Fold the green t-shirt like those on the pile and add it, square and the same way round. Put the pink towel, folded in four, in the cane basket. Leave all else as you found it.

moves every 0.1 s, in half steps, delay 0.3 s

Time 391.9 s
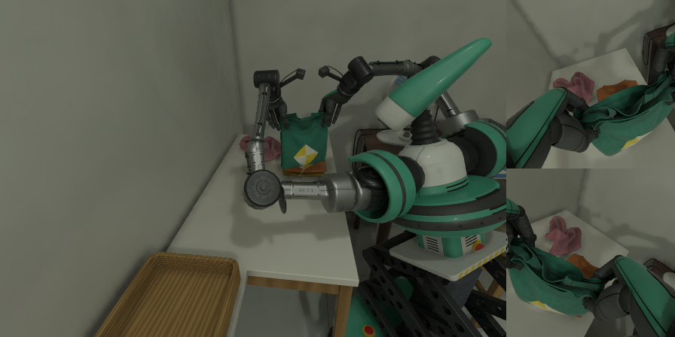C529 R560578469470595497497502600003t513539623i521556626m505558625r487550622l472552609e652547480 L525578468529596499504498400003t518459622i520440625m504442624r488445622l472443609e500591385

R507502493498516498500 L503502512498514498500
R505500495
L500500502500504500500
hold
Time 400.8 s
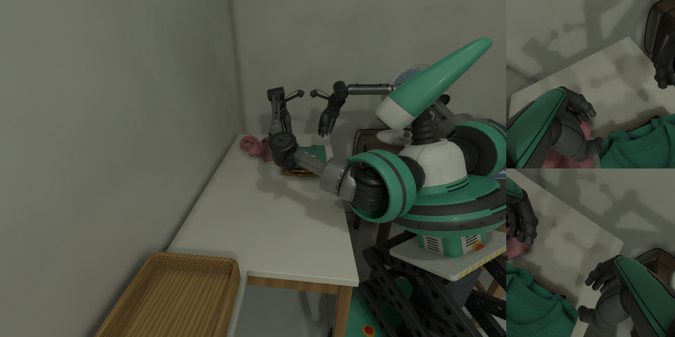C529 R575612528478596481509521597035t515522624i521572626m504572625r487572622l472574609e668570502 L536612534519596478491479403035t515478624i521428626m504428625r487428622l472426609e521590443

B505499562
B506499570
B506500573
B506500572
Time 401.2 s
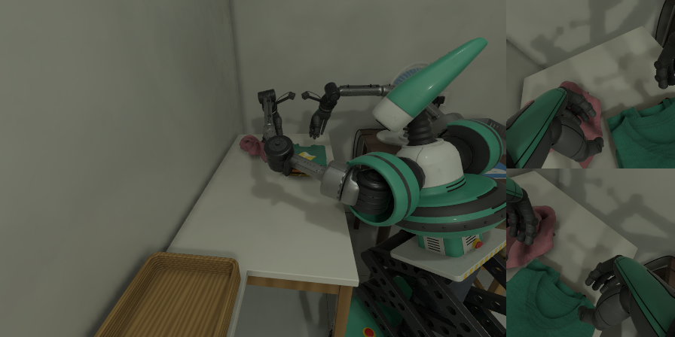C529 R561612522480596479499521598035t515522624i521572626m504572625r487572622l472574609e659570505 L521612524521596480501479402035t515478624i521428626m504428625r487428622l472426609e517590434

B505500566
B505499555
B503499541
B502500524
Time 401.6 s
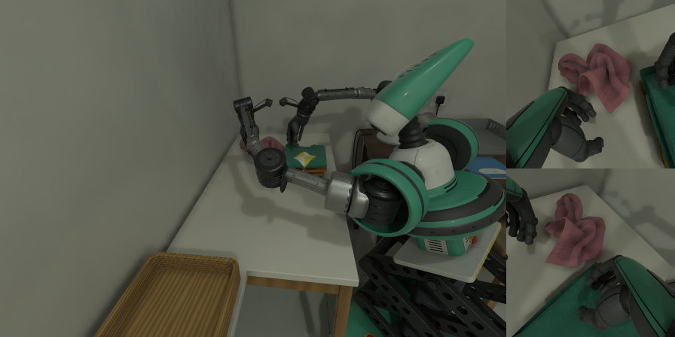C529 R534612506484596475480521596035t515522624i521572626m504572625r487572622l472574609e634570509 L495612501525596484520479404035t515478624i521428626m504428625r487428622l472426609e508590412

hold
hold
hold
hold
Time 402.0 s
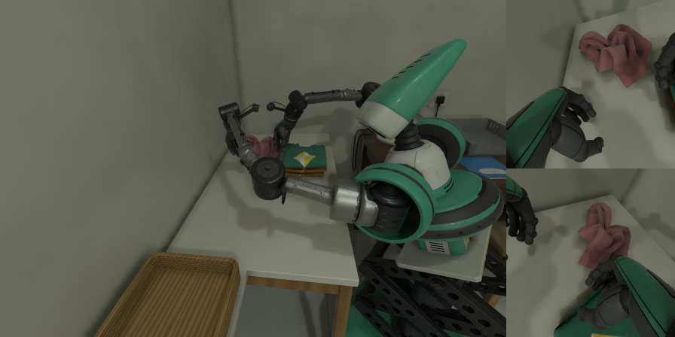C529 R522612496487596474470521593035t515522624i521572626m504572625r487572622l472574609e618570510 L483612487526596487530479407035t515478624i521428626m504428625r487428622l472426609e506590397

hold
R507492505504496500500 L505500505502504502500
R516486514508492499500t500499500m500501500r500501500l500501500 L512500513502510504500t500501500i500499500m500499500r500499500l500499500
R525476525512488501500 L521500522505516505500
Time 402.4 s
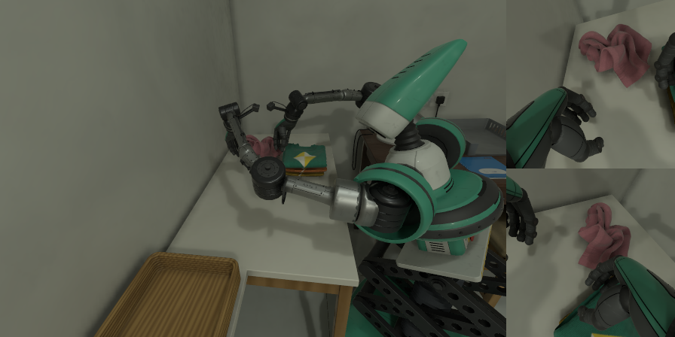C529 R522612497487596474470521593035t515522624i521572626m504572625r487572622l472574609e618570510 L484612487526596487530479407035t515478624i521428626m504428625r487428622l472426609e506590397

R532472531514484500500i500501500 L523500527505520507500
R536468534516480500500 L526502529507522507500t500501500l500499500
R536468534516478500500t500499500i500501500m500501500r500501500l500501500 L528504531507522509500i500499500m500499500r500499500
R536468534516478502500 L528506529507522509500
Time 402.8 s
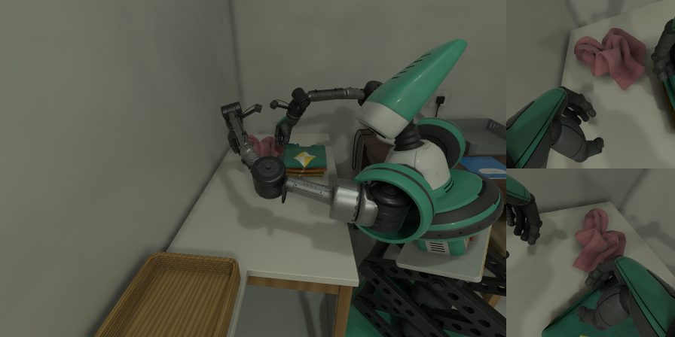C529 R525609500488597479464515592036t515521624i521572626m504573625r487573622l472575609e621569511 L486612490522597487523482404036t515479624i521428626m504427625r487427622l472425609e506591399

R536470532516476502500t500498500i500501500m500501500l500502500e554494512 L528506529505522507500t500501500l500499500
R538472530516476502500 L525508527505520505500
R535474528514476502500i500502500m500501500r500501500 L525510527507518505500
R533476528514476502500 L523510526507518507500
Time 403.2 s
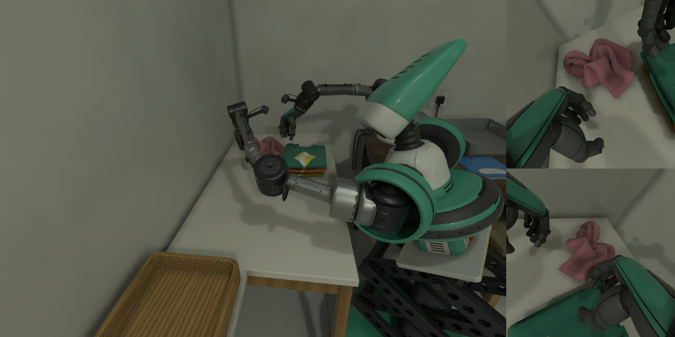C529 R533603508490599489451505587038t515521624i521573626m504573625r487574622l472576609e630568514 L491614497514598488509487401037t515479624i522427626m504427625r487426622l472424609e508591403

R533476526513476505500t501498500m500502500r500502500l501501500 L523510524507518507500t500501500i499499500m500499500r500499500
R535476526511474505500 L523510522507516505500
R535478524511472507500t500498500i500502500m500502500r500502500l500502500 L525512521506514503500
R535480524511470507500 L525516521506512503500
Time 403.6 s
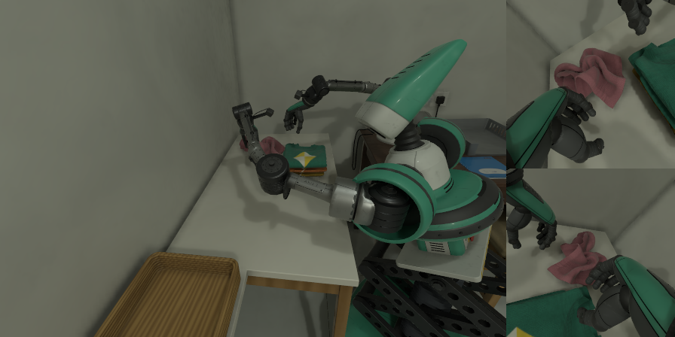C529 R540598514490599498437495577040t514519624i521575626m504574625r487575622l472577609e641569517 L495616502508599491496491401038t515480624i522427626m504426625r487426622l472424609e510593407

R535482524511470507500t500498500i500502500m500502500r500502500l500502500 L523520522507512505500l500499500
R535480524511468507500t500498500i500502500m500502500r500502500l500502500e557520501 L523522522507514505500e505508507
R535482522511466507500t500498500m500502500r500502500l500502500 L525524521506514503500e505508507
R535482520509466507500t500498500i500502500m500502500r500502500l500502500 L524526517504512504500
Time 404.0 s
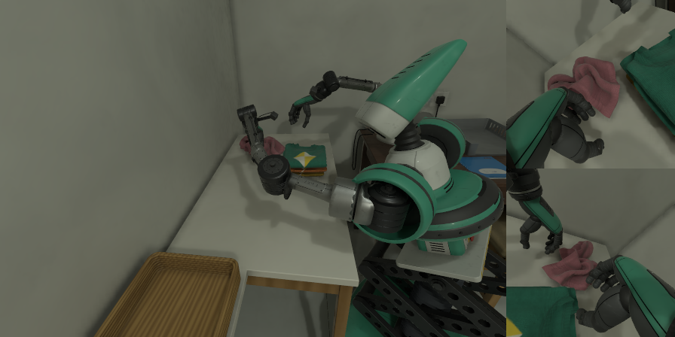C529 R546594519485599503423487562044t515517624i521577626m504576625r487577622l472579609e652573519 L500619507505600494487495401040t515480624i521426626m504426625r487425622l472424609e511595409

R533486520509468505500t500498500i500502500m500502500r500502500l500502500 L522530516504510504500
R526486517509472505500t500498500l500502500 L516526514504508502500
R524488513509476505500 L511526511504506502500
R521490510507480505500 L509524507
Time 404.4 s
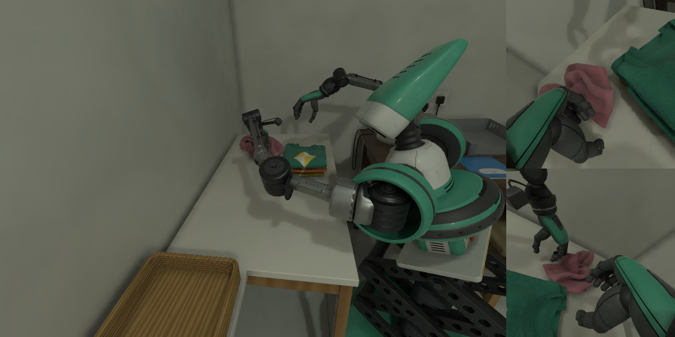C529 R553590524479598506412479542048t515515624i521579626m504579625r487579622l472581609e663578519 L504624511501600498478498403040t515480624i521426626m504425625r487425622l472423609e512597411

R519492508505484505500 L506522503
R515492504502488504500 L504522504
R512492503500490504500 L502522502
R510496503500490504500 L500518502
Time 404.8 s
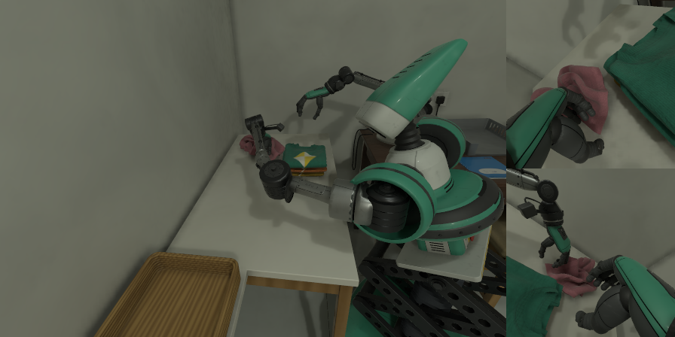C529 R558588527475597507407474525051t515514624i521580626m504580625r487580622l472583609e669582519 L506629514500600500474500403040t515480624i521426626m504425625r487425622l472423609e512600411

R508498503 L500516500
R506498499498496502500 L500512500
L500510498
hold
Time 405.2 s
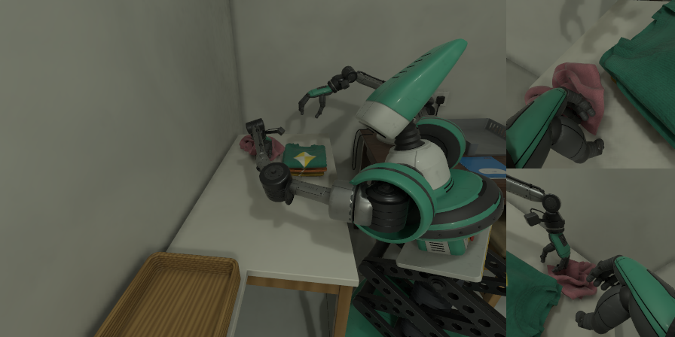C529 R560587528472596506406471518051t515514624i521580626m504580625r487580622l472583609e672584518 L507634514500600500474500403040t515480624i521426626m504425625r487425622l472423609e512603411

Li501500500
L500504500i501500500
hold
R500498500
hold
Li500499500
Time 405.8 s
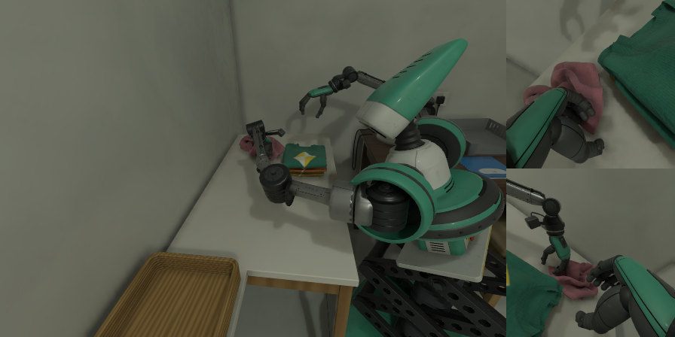C529 R560587527471596505406471517051t515514624i521580626m504580625r487580622l472583609e673584518 L507635514500600500474500403040t515481624i521426625m504426625r487425622l472423609e512604411

R500498502
hold
R500498500
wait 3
L500504498502502498500t500499500i500501500r500505500l500505500
L500504500506502497500t501493500i500503500m500502500r500506500l500506500
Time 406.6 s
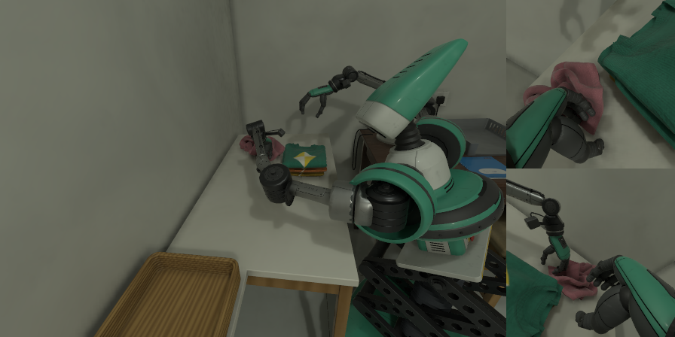C529 R560587527471596505406471517051t515514624i521580626m504580625r487580622l472583609e673584518 L507635514500600500474500403040t515481624i521426625m504426625r487425622l472423609e512604411

Lt500495500i500505500m500505500r500505500l500504500
L500502500502500500500l500502500
L500502500t500497500i500502500m500501500r500503500l500503500
Lt501489498i500506499m500502500r500503500l500504500
Lt500499500i500501500m500501500r500502500l500502500
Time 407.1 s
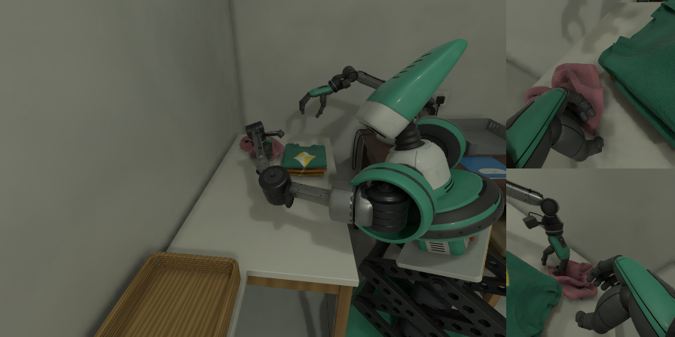C529 R560587527471596505406471517051t515514624i521580626m504580625r487580622l472583609e673584518 L507635514501600503473504404033t515476624i521428625m504428625r487430622l472428609e512605410

Lt500495499i500505499m500503500r500503500l500504500
Lt499503501i500502500m500503500r500500499l501500500
L500502500t500497500m500501500r500502500l501502500
Lt500502501i500500501m500501501r500499500l500499500
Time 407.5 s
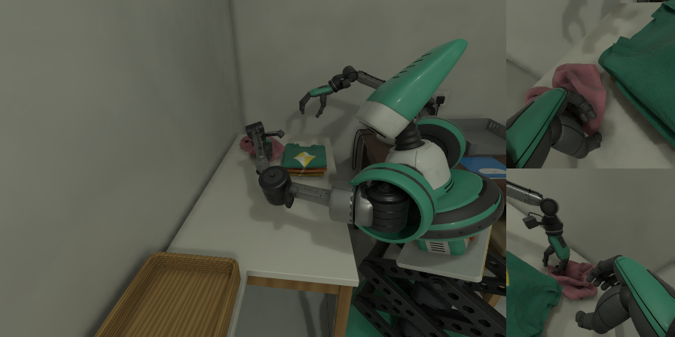C529 R560587527471596505406471517051t515514624i521580626m504580625r487580622l472583609e673584518 L507635515501600504474504404023t516469623i521432625m504431625r487433622l472431609e512605410

Lt500497499i500501500m500501500r500503500l500503500
L500502500t501491498i500505499m500503500r500503500l500503500
Lt500499500i500503500m500504500r500502500l500502500
Lt500498500i500502500m500501500r500502500l500502500
L500502500t500492498i500505499m500502500r500503500l500503500
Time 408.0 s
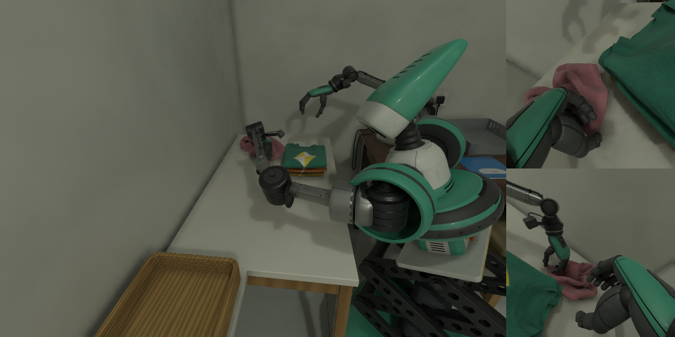C529 R560587527471596505406471517051t515514624i521580626m504580625r487580622l472583609e673584518 L507635515501600504474504404021t515470624i521434625m504433625r487435622l472433609e512605410

Lt501484494i500509497m500504498
Lm500504499
L500502500t501491497i500506498m500504499r500502500l500502500
L500500502
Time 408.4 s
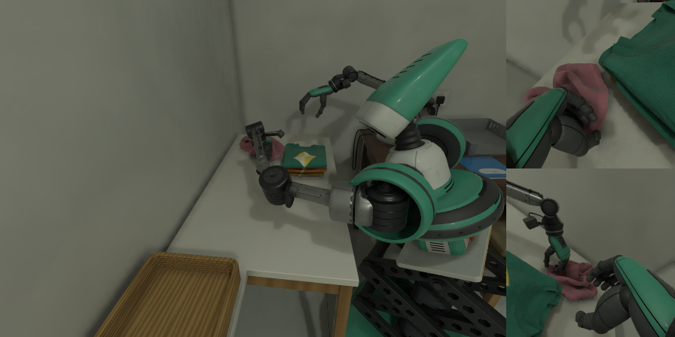C529 R560587527471596505406471517051t515514624i521580626m504580625r487580622l472583609e673584518 L507635515501600504474504404013t515465623i521437625m504436625r487438622l472436609e512605410

Li499505499
L500500502t501493498i499506499r500502500l500501500
L500502502m500503499l500502500
Lt501492497i500506498
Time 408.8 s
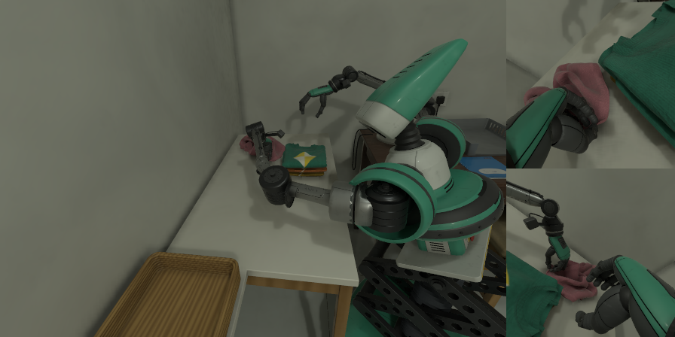C529 R560587527471596505406471517051t515514624i521580626m504580625r487580622l472583609e673584518 L507635515501600503473504404000t516456620i521442623m504439624r487441622l472439609e512605411

Lt501491497i500507498m500504500r500502500l500502500
hold
Lm500504499
L500502500t501490496i500508498m500505499r500502500l500502500
L500496500500498500500
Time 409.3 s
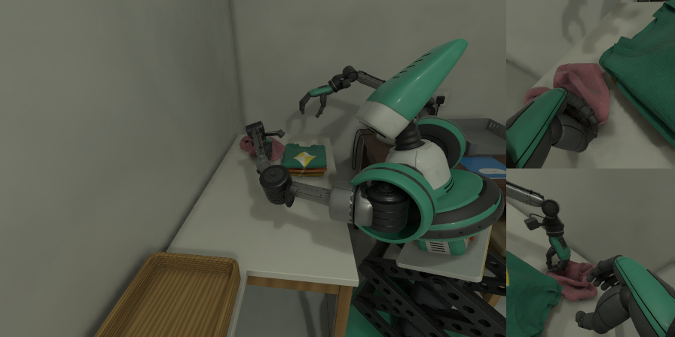C529 R560587527471596505406471517051t515514624i521580626m504580625r487580622l472583609e673584518 L507635515501600503473504404000t516456621i521443624m504440624r487444622l472442609e512605411

L500484498502498500500t501489495
L498464496506496499500t501489496i499508497m501505498r500501500l500501500
L495440495510494497500r500501500l500501500
L491418491514490496500r500501500l500501500e484468480
L486402485516488496500t500509504i500500501m500499502r500503500l500503500
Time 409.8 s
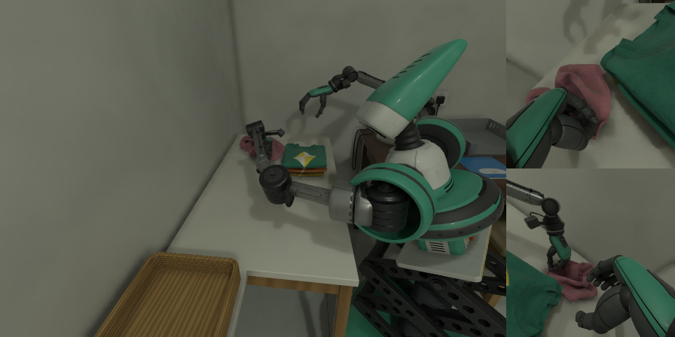C529 R560587528471596505406471517051t515514624i521580626m504580625r487580622l472583609e673584518 L507633515501600504474504403000t515452620i521445625m504444624r487446622l472444609e512604411

L479398478518486496500t500506504i500503501m499502502r500506500l500506500
L475398475518486496500r500502500l500502500
L475412475516486498500t500500501i500505499m500505500
L480428480514490498500t501495498i500505498m500502499
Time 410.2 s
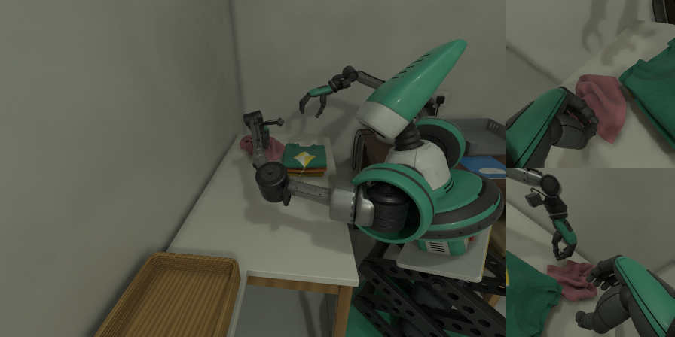C529 R560587527471596505406471517051t515514624i521580626m504580625r487580622l472583609e673585518 L505616514503599514482514403000t515455622i521444625m505444625r487448622l472446610e509599406

L486458487508494499500t502487495i499508497m500503498
Lt502488496
Lt501497499i500503499m501500500
L500500500
